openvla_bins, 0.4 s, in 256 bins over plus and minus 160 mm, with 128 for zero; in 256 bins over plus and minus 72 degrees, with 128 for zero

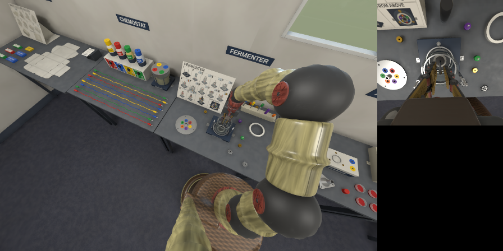R 256 -33 895, 1 43 90, 90 39 -19, 20. Base. Camera 1721, 0 -44 -90

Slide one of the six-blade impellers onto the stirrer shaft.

128 121 114 128 127 128 108 128 128 128
